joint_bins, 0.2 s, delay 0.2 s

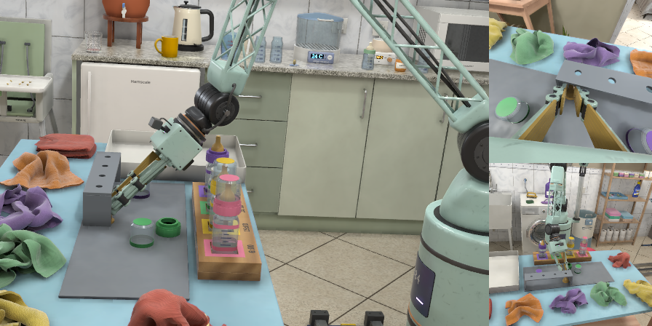R joints 17 42 122 135 33 -158, 872 -118 55, 68 20 -70, 20 -98 -8, 20. Torso joints 29. Base. Camera 732 1453 683, -10 -95 -31, -99 8 8

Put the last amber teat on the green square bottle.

128 128 128 126 128 129 14 128 128 128 128
